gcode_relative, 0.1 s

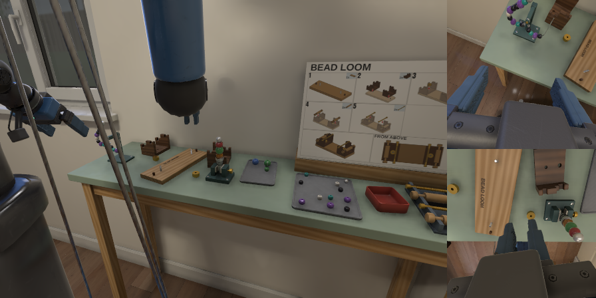R 453 -222 999, 0 1 -100, -25 -97 -1, 21. L 372 127 1008, 67 -15 -73, -22 -98 0, 94. Base. Camera -312 -246 1197, 92 -10 -37, -11 -99 -2

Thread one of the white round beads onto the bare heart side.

T1 G91 G1 X-7.3 Y-22.4 Z0.4
